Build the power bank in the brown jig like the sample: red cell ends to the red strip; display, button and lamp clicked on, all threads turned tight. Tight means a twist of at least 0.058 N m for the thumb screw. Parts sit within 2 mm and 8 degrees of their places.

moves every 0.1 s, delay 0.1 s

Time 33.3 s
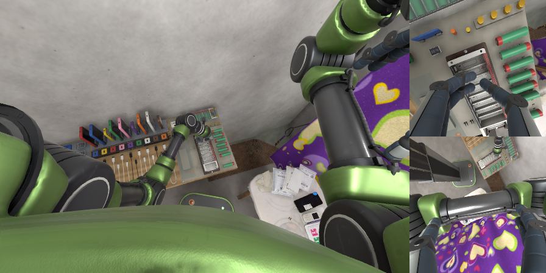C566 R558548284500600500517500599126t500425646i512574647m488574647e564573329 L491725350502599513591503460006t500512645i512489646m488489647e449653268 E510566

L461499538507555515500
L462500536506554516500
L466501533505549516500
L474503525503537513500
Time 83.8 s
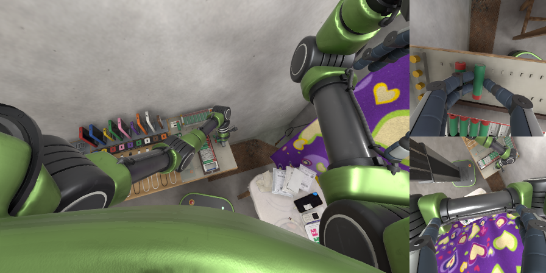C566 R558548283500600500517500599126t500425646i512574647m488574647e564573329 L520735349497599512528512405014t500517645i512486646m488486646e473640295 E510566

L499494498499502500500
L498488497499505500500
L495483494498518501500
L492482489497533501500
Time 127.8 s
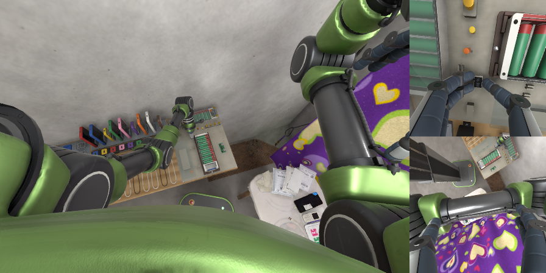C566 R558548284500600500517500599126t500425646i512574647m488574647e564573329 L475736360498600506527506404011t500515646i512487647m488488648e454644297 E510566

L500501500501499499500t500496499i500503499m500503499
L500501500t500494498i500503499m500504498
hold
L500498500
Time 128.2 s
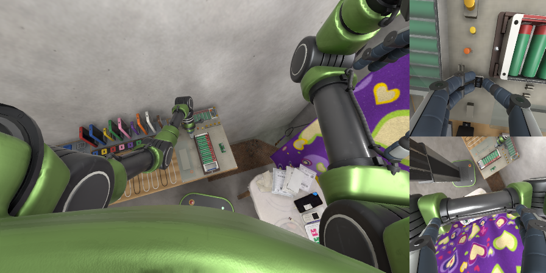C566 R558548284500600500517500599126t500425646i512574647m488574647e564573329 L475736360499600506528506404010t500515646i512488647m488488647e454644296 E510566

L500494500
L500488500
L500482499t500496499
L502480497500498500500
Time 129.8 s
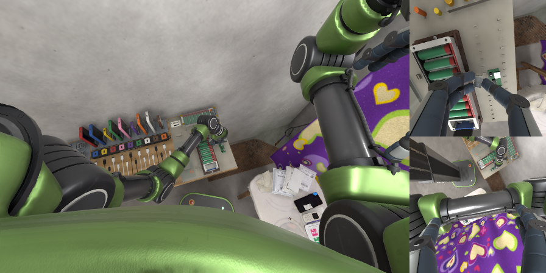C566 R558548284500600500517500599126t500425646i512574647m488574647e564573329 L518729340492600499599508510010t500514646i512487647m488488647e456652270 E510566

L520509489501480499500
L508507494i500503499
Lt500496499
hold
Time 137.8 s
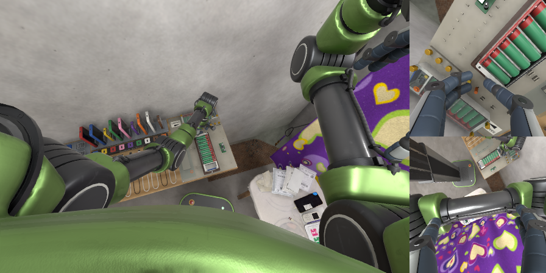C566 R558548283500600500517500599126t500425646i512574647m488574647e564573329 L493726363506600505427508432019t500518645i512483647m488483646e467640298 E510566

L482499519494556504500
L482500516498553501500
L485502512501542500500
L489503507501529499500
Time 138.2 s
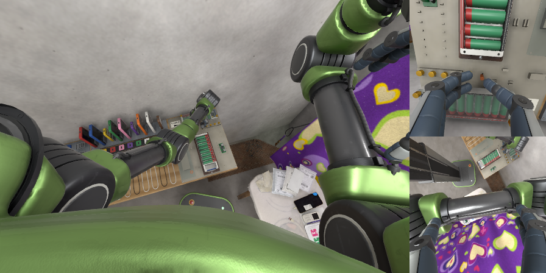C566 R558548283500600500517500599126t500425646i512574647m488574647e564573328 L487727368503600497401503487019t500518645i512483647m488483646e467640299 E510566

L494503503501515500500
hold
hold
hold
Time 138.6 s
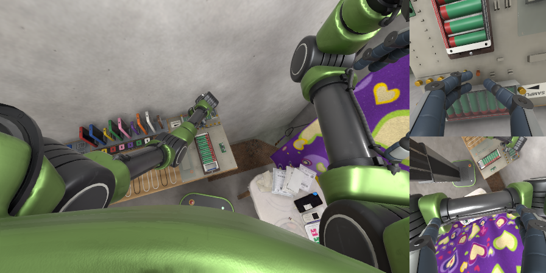C566 R558548283500600500517500599126t500425646i512574647m488574647e564573328 L486728370503600498400503500019t500518645i512483647m488483646e466640298 E510566

hold
hold
hold
hold
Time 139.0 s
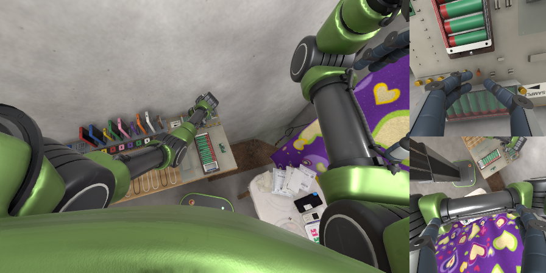C566 R558548283500600500517500599126t500425646i512574647m488574647e564573328 L486728370503600498400503500019t500518645i512483647m488483646e466640298 E510566

L499499498
hold
hold
hold
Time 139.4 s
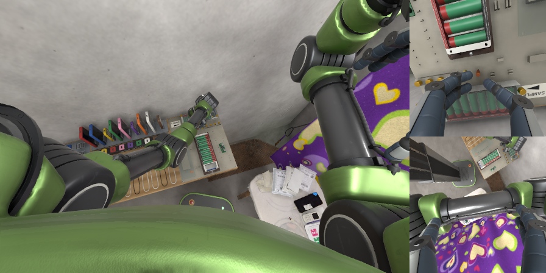C566 R558548283500600500517500599126t500425646i512574647m488574647e564573328 L486728369503600498400503500019t500518645i512483647m488483646e466641298 E510566

hold
hold
L499501499t500496500i500504499m500503500
L500504500t500497499i500503499m500502500
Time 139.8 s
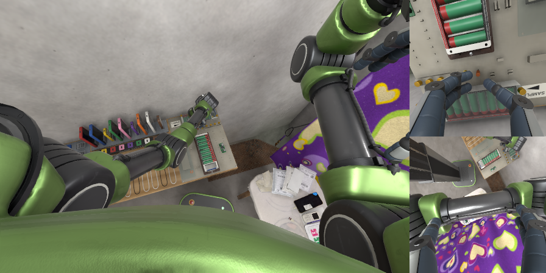C566 R558548283500600500517500599126t500425646i512574647m488574647e564573328 L486728369503600498400503500017t500518645i512483647m488483646e466641298 E510566

L500508501500500499500t500497500i500503500m500502500
L500512501t500498500i500502500
L499513500t500497499i500503499m500502499
L499513499t500499500i500501500m500501500
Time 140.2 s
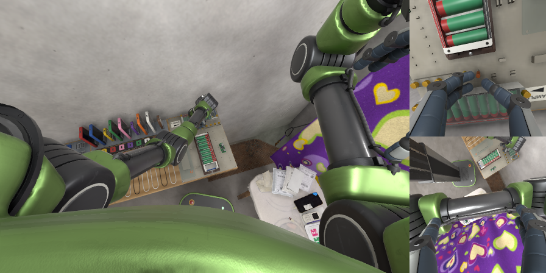C566 R558548283500600500517500599126t500425646i512574647m488574647e564573328 L486731370504600497400504500011t500514645i512487646m488485646e467639300 E510566

L499510499t500501500i500499500
L500507499
L500503499
hold
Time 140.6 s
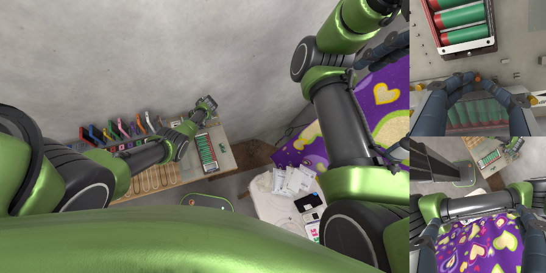C566 R558548283500600500517500599126t500425646i512574647m488574647e564573328 L486735370504600498400504500012t500515645i512486646m488486646e468637302 E510566

hold
hold
L499500499500501500500t500499500i500502500m500502500
Lt500496500i500504500m500504500
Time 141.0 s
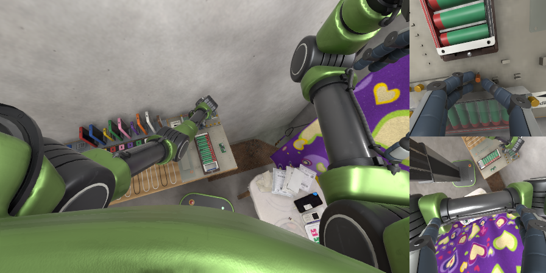C566 R558548283500600500517500599126t500425646i512574647m488574647e564573328 L486735370504600497400504500011t500514645i512487646m488487646e468637302 E510566

Li500504500m500504500
Lt500496500i500504500m500504500
L500495498t500496500i500504500m500504500
L500490498t500498500i500502500m500504500
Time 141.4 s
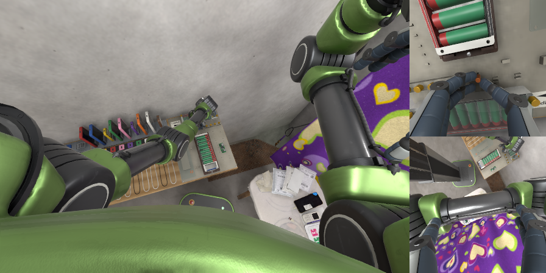C566 R558548283500600500517500599126t500425646i512574647m488574647e564573328 L486734370504600497400504501002t500510645i512490647m488492646e468637302 E510566

L500483498t500501500i500499500m500504500
L501478497t500498499i500503499m500501500
L510479490500500499500t500495498i500505498m500502499
L521483481t500492497i500508497m500504498
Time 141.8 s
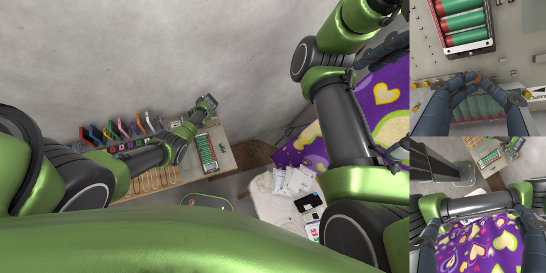C566 R558548283500600500517500599126t500425646i512574647m488574647e564573328 L487729369504600498400504501000t500510645i512490647m488494646e466640298 E510566

L537489469499500498500t500492497m500504498
L549495459498500497500i500508497
L556498453497500496500i500509497
L558500452497500496500
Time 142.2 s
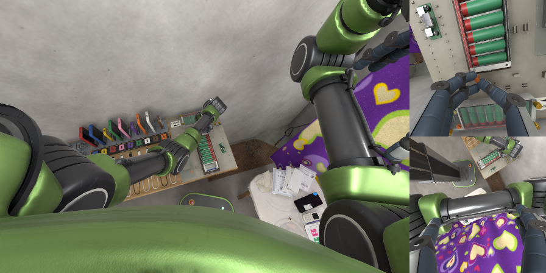C566 R558548283500600500517500599126t500425646i512574647m488574647e564573328 L502726357507600496400507500000t500508644i512490647m488497645e469643291 E510566

L553503456
L544507462498500497500
L529509474
L516510485
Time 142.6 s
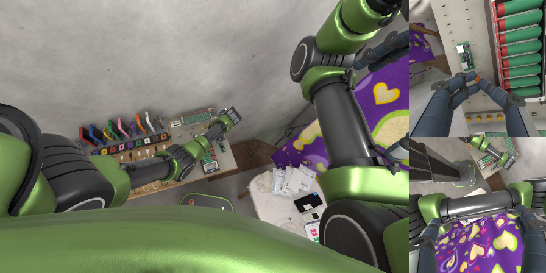C566 R558548283500600500517500599126t500425646i512574647m488574647e564573329 L518728344510599494400510500000t500508644i512490647m488497645e474643287 E510566

hold
hold
hold
hold
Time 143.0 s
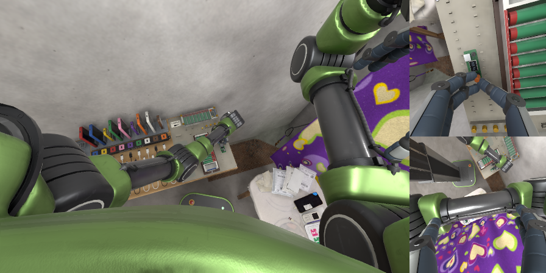C566 R558548283500600500517500599126t500425646i512574647m488574647e564573328 L520730343510599494401510500000t500508644i512490647m488497645e476643287 E510566

L499500499i500510496
hold
hold
hold
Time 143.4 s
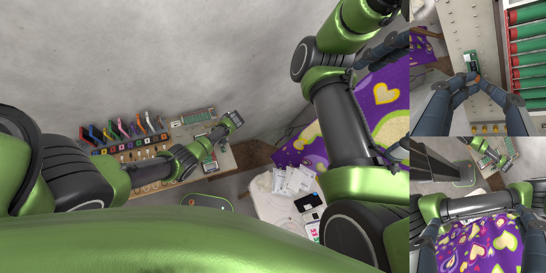C566 R558548283500600500517500599126t500425646i512574647m488574647e564573329 L519730343510599494401510500000t500508644i512490647m488497645e476643287 E510566

hold
L499500500
L499502501500500499500
L499504501499500498500
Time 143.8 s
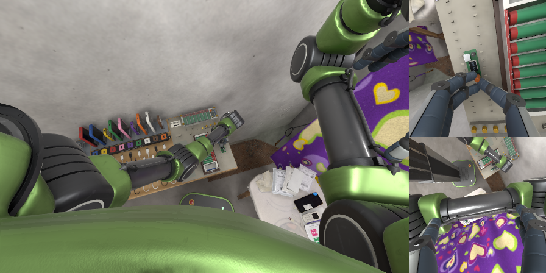C566 R558548283500600500517500599126t500425646i512574647m488574647e564573328 L519731343511599494401511500000t500508644i512490647m488497645e476642287 E510566

L499506501
L499506500
hold
L499502499
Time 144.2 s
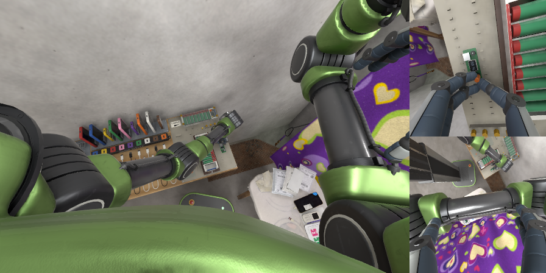C566 R558548283500600500517500599126t500425646i512574647m488574647e564573328 L519733343512599493401512500000t500508644i512490647m488497645e476642288 E510566

hold
hold
Lt500495498i500511495
hold
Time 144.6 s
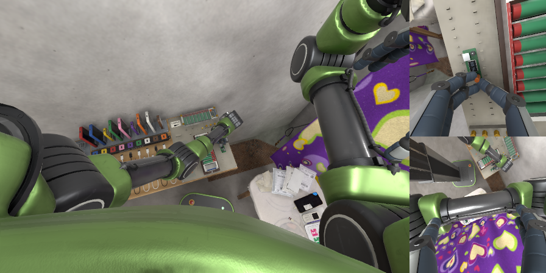C566 R558548283500600500517500599126t500425646i512574647m488574647e564573329 L519733344512599493401512500000t500508644i512490647m488497645e476642289 E510566

hold
hold
hold
hold
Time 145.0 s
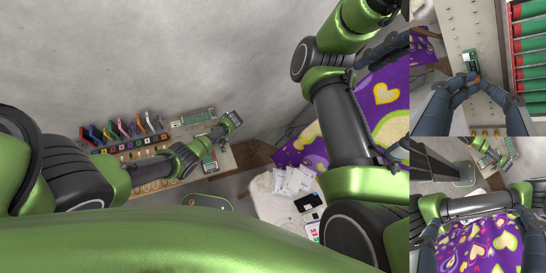C566 R558548283500600500517500599126t500425646i512574647m488574647e564573328 L519733344512599493401512500000t500508644i512491647m488497645e476642289 E510566

L499500500
hold
hold
hold
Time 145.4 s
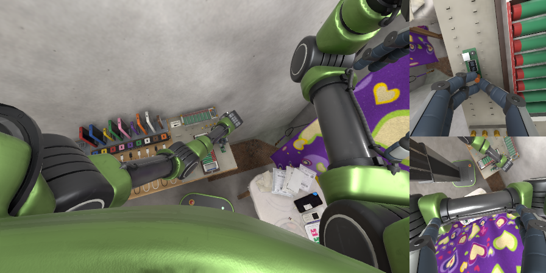C566 R558548283500600500517500599126t500425646i512574647m488574647e564573329 L519733344512599493401512500000t500508644i512491647m488497645e476642289 E510566

Lt500496499i500507497
Lt500499500i500502499m500501500
Lt500501500i500499500m500499500
Lt500502500i500498500m500497500
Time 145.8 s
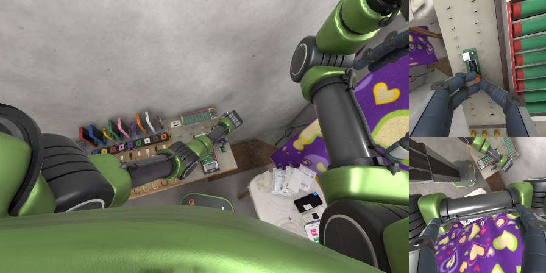C566 R558548283500600500517500599126t500425646i512574647m488574647e564573329 L519733344512599493401512500000t500509645i512489647m488497645e476642289 E510566

Lt500504500i500497500m500496500
Lt500504500i500497500m500496500
Lt500502500i500497500m500497500
Li500497500
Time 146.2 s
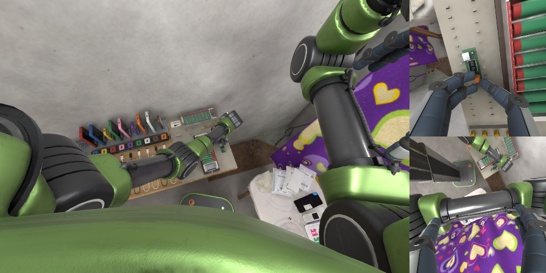C566 R558548283500600500517500599126t500425646i512574647m488574647e564573328 L519733344512599493401512500006t500513645i512487647m488493645e476642289 E510566

L500498499
L500495499i500499500
L501492498501500500500t500501500i500501500m500497501
L504488496503500502500m500496501
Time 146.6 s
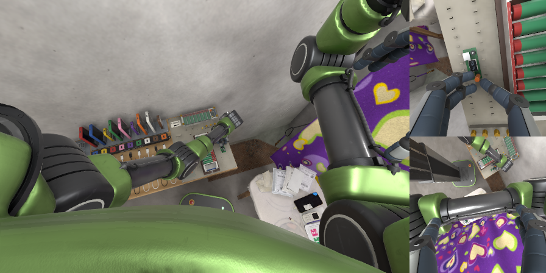C566 R558548283500600500517500599126t500425646i512574647m488574647e564573328 L520732344512599493401512500007t500513645i512485647m488491645e476642288 E510566

L508486495504500503500t500502500m500496501
L511488494505500504500m500497501
L511491495505500504500m500498501
L507495496t500501501
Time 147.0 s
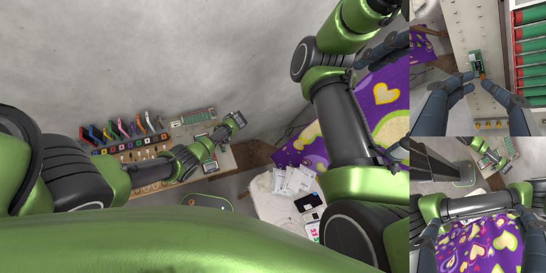C566 R558548283500600500517500599126t500425646i512574647m488574647e564573329 L523728343508600498400508501011t500514645i512486647m488488646e477642286 E510566

hold
Lm500499500
hold
hold
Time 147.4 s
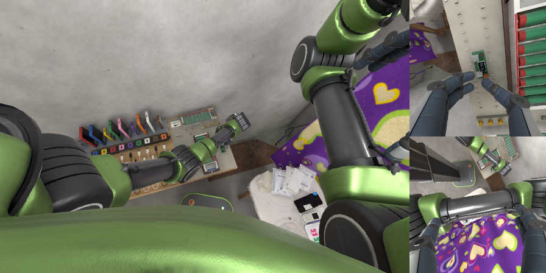C566 R558548283500600500517500599126t500425646i512574647m488574647e564573328 L524728342507600499400507501012t500515646i512486647m488487646e478642286 E510566

hold
hold
L499502499
L499504498
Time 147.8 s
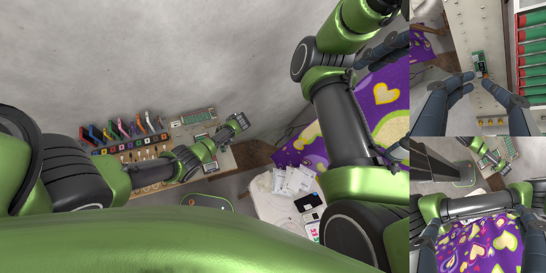C566 R558548283500600500517500599126t500425646i512574647m488574647e564573329 L524728342507600499400507501012t500515646i512486647m488486646e478642286 E510566

L498506498
L498506498
L497507498
L497508497
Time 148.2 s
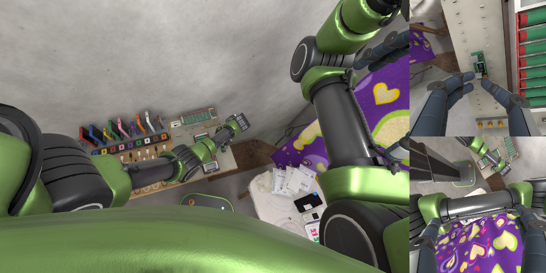C566 R558548283500600500517500599126t500425646i512574647m488574647e564573329 L523729342507600500400507501010t500513645i512486647m488486646e479642287 E510566

L497510497
L497510497t500504502
L497510497t500506502
Lt500508503
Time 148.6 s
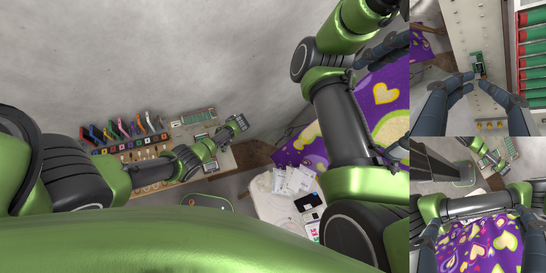C566 R558548284500600500517500599126t500425646i512574647m488574647e564573329 L523730343506600500400506501006t500509642i512486647m488486646e479642287 E510566

Lt500509504
Lt500511505
Lt500512506
Lt500513506
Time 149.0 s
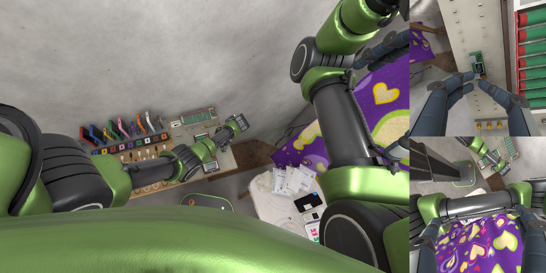C566 R558548284500600500517500599126t500425646i512574647m488574647e564573329 L523730343506600500400506501007t500510642i512486647m488486646e479642287 E510566

L498509496t500514506
L497511496t500514506
L497513496t500513506
L496515495t500513506
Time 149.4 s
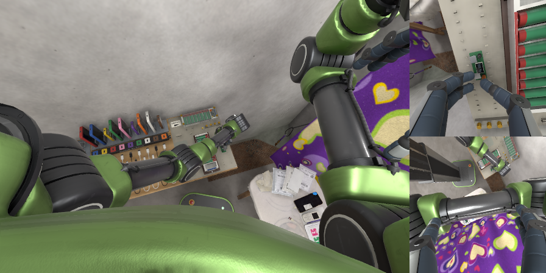C566 R558548284500600500517500599126t500425646i512574647m488574647e564573329 L523730343506600500400506501009t500512644i512486647m488486646e479642287 E510566

Lt500514506
L496516495t500515506
L497516495499500499500t500516506
hold
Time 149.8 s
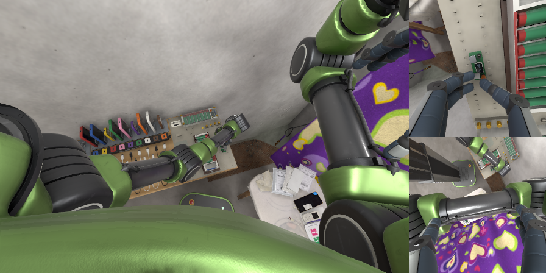C566 R558548284500600500517500599126t500425646i512574647m488574647e564573330 L523730343506600501400506501008t500511644i512486647m488486646e479642288 E510566

Lt500517507
Lt500518507
Lt500519507
hold
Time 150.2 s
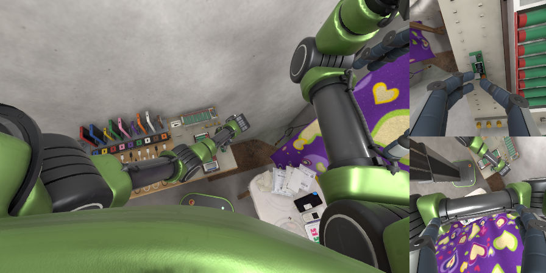C566 R558548284500600500517500599126t500425646i512574647m488574647e564574330 L523730343506600501400506500009t500512645i512486647m488486646e479642288 E510566

L496515495t500520506
L497510496
L497502497t500520506
L498491498t500520506
